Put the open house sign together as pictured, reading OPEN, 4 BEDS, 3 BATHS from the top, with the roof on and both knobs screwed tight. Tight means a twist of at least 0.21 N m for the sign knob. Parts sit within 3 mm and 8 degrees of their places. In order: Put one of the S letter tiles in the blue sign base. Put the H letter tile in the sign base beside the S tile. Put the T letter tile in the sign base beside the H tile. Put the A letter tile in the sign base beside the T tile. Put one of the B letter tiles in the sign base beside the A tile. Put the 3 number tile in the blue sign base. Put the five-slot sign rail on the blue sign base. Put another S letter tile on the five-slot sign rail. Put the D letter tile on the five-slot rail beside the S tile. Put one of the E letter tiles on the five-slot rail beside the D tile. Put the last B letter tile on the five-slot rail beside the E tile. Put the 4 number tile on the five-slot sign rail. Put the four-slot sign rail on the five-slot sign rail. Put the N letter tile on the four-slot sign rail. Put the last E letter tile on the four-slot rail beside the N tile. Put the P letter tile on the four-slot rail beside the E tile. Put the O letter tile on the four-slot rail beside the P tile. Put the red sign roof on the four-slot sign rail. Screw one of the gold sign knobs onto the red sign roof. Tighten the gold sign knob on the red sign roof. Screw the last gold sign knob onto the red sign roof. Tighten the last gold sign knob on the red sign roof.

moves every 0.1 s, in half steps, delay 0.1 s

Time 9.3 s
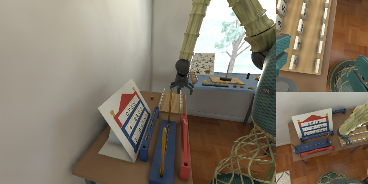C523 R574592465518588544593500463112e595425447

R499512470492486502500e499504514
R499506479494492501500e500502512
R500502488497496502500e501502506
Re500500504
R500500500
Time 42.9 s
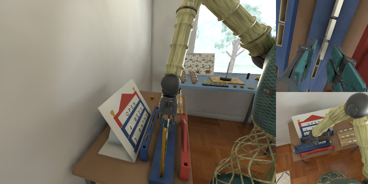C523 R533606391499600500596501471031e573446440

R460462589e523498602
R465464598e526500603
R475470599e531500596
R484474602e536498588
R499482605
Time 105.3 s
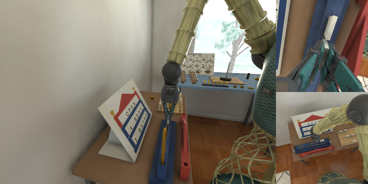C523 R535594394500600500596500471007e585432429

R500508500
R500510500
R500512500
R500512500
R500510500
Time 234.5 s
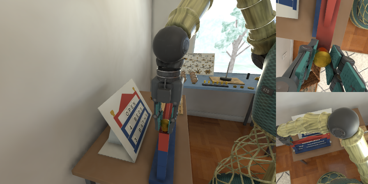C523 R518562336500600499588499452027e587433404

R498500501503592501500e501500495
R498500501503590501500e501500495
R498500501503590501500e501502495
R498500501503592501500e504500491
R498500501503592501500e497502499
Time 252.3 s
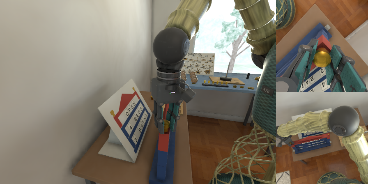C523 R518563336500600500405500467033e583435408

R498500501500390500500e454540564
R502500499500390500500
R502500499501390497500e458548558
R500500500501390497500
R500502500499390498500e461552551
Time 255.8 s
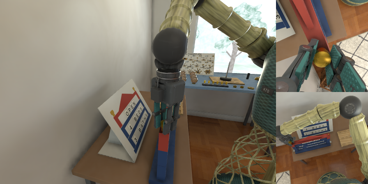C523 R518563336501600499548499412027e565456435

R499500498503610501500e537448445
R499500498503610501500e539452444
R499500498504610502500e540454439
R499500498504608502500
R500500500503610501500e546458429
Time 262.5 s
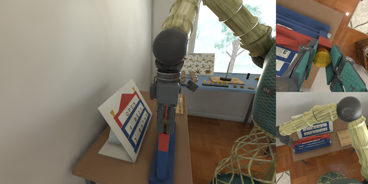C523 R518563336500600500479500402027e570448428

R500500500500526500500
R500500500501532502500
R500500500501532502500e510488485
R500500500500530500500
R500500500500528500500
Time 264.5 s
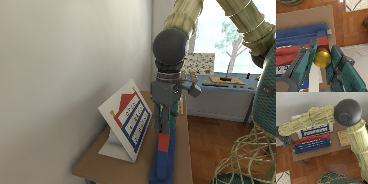C523 R518563336500600499432500427027e576441419

hold
hold
R500500500500502500521
hold
hold
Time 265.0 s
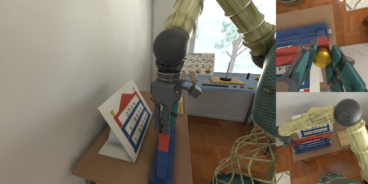C523 R518563336500600500431500427028e576441420

hold
R502498499
R502488499
R500478500
R499460505500498500500
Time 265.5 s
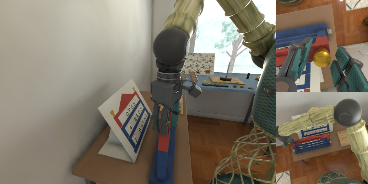C523 R518563336500600500431500428048e576441419

R498450515500494500500
R495448543499486498500
R493452571499478498500e510488580
R491458594500470500500e508492600
R491468603500466500500e510498603
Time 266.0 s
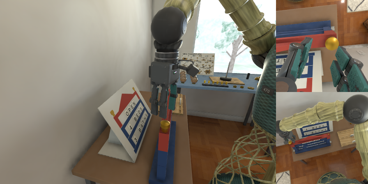C523 R517550345500600500438500421048e580436430

R492478605502466499500e510504603
R492488607502464499500
R491500610501464497500
R493512609499464498500e508524600
R496522607500464500500e510530599
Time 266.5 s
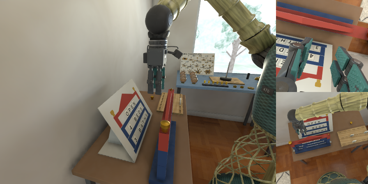C523 R515545374500600499467499406048e583437459

R496530607502464499500e511532593
R497536602502466499500e511536584
R498542599502468499500e511538582
R500548598500468500500e513540581
R502552597500468500500e515542577
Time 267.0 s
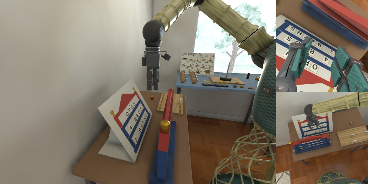C523 R514554402500600499500499400048e587447484

R503556596501468502500e517542571
R506558592503468501503e517544569
R508556593502468499503e520546569
R507554594500470500500e526544568
R509552597500470500500e531544568
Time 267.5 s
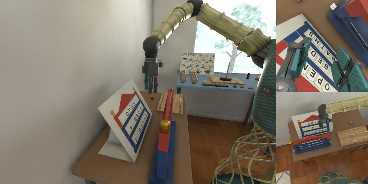C523 R515570431500600500532500405051e593461508

R512548598500468500500e535544567
R513546597500466500500e538544564
R513548597500466500500e538546561
R510548596500468500500e541546557
R510546599501468502500e542546554
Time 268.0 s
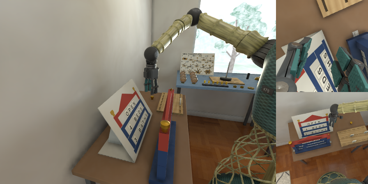C523 R518583455500600499557499418051e602471523

R512546598503468501500e542544552
R513546597502468499500e542542547
R513546597500468500500e542544543
R512544598500466500500e546542542
R513544600500466500500e544542539
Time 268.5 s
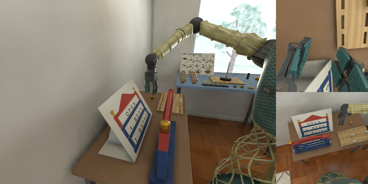C523 R521596482500600499579499439051e614484537

R513544600501468502500e541540534
R510544596501468502500e539538530
R511542593502468499500e534538526
R512538583502472499500
R509532567501478502500
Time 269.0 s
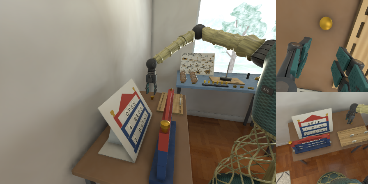C523 R525608509501600499594499466051e625495546

R504526537501486502500
R502522511
R499512498
hold
R502498499
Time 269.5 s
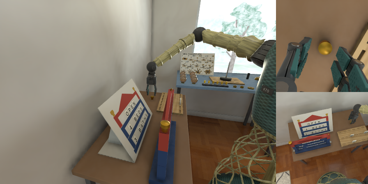C523 R526615519500600500597500477051e627499548

hold
hold
hold
R499498498
R498498497
hold
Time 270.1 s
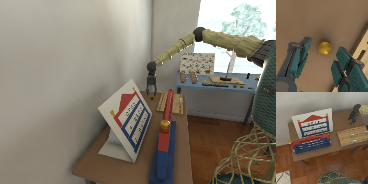C523 R526615519500600500597500477051e627499548

hold
hold
R505506501
R509516504
R509532504500502500500
R508542502e494518501
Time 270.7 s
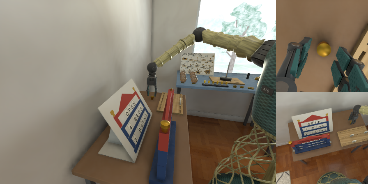C523 R527617519500600500597500477051e627499548

R505536501e494518501
R503524501
R500510500
hold
hold
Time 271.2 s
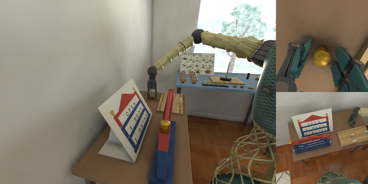C523 R528625520500600500597500476051e625503548

R501498497500500500460
R501500497500500500460
R501500497500500500460
R502500499500500500472
R500498500
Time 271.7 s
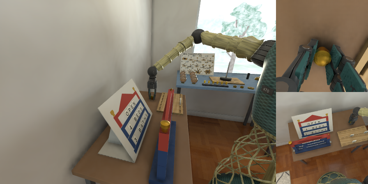C523 R528625519500600500597500476027e625502548

R500490500
R501478497
R501460495501498502500
R502444487500494500500
R505436465502486499500e514478501
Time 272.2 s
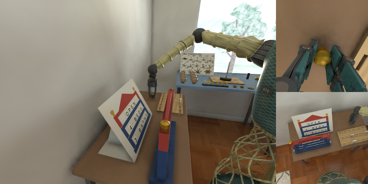C523 R528619519499600500597501477027e627501548

R511436440502478499500e512480500
R514436426500472500500
R514430422499470498500
R515430419499468498500
R515430419499468498500e499470491
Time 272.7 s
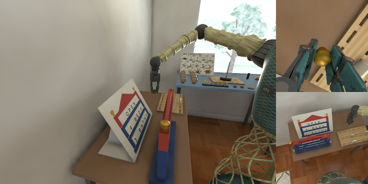C523 R531601502500600500600500500027e630494548

R515428419499468498500e497472490
R515428419499468498500e492468486
R515430419499468498500e491464485
R515428419500468500500e489464481
R515426419500468500500e486462480
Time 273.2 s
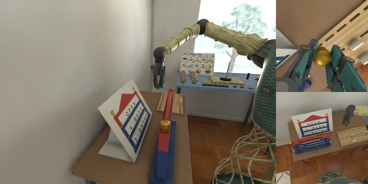C523 R535582480500600500595500530027e629485544

R514428422499468498500e481462476
R512428423499470498500e483460475
R513426420499470498500e482460473
R513426420497470499500
R514428422499468498500
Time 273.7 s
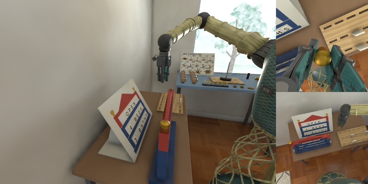C523 R539563459500600501583500556027e625474538

R513430420499468498500
R513434416500466500500e471464463
R515446412498466501500
R516460409497464499500
R515486412499464498500
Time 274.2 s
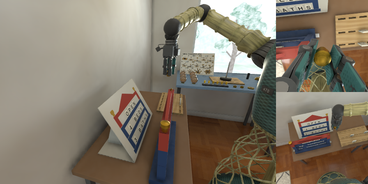C523 R543545435500600500558500581027e616461526

R515510419499468498500e450488460
R511534440497478499500e456504473
R506544466497486499500e466514485
R503540486
R501528495
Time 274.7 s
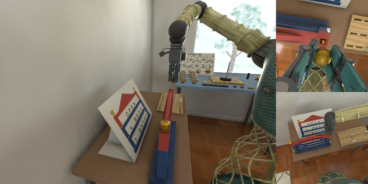C523 R546552421501600500542499591027e606460519

hold
R500502500
hold
hold
hold
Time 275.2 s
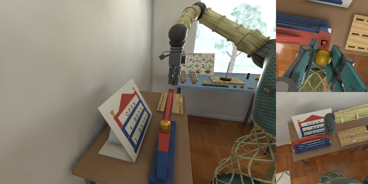C523 R546555421500600500542500591027e605462519

hold
R499502498
R496506500
R495508503
R495508503
R495508503
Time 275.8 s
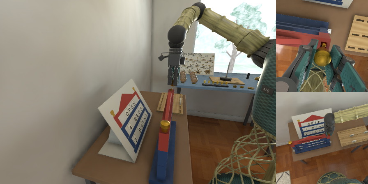C523 R545556421500600500542500591027e604462519

R495508503
R497508502
R498508501
R500510500
R499510498
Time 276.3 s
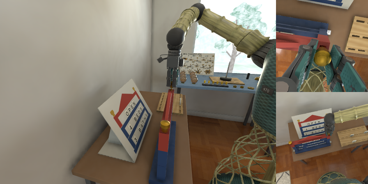C523 R544559422500600500542500591027e604463519

R499510498
R500510500
R502510499
R502498499
hold
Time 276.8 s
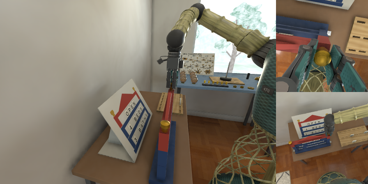C523 R544560422500600500542500591027e603464519

hold
R500498500
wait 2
R500500500
R502502499
R502504499
R502506499
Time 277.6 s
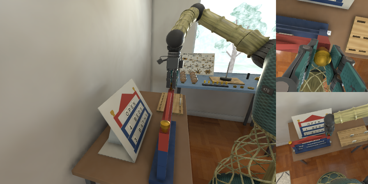C523 R544560422500600500542500591027e603463519

R502506499500500500500
hold
R500506500
R502504499
hold
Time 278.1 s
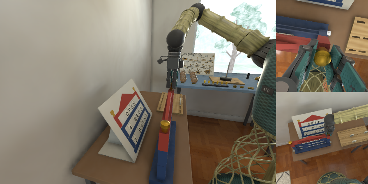C523 R544560422500600500542500591027e603463519

hold
R501506497
hold
R499504498
R497504499
hold
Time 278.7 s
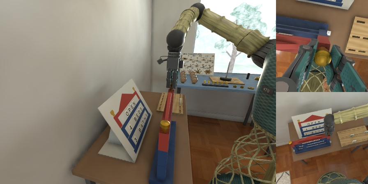C523 R544560422500600500542500591027e603463519

R498504501
R499506503
R502506503
hold
R503504501
